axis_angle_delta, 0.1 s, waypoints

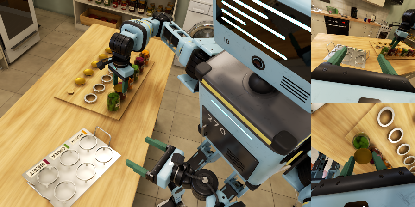R 289 -444 131, -1 0 -100, 20 -98 0, 52. L 406 -83 203, 42 -89 -17, -91 -42 0, 92. Base. Camera 648 208 786, -48 -53 -70, -83 54 16

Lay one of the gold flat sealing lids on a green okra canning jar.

right position: 0.0 0.0 0.0; rotation: 0.54 0.46 -0.70 0.2; gripper: 4.9
left position: 0.0 0.0 0.0
base: 0.0 0.0 0.0
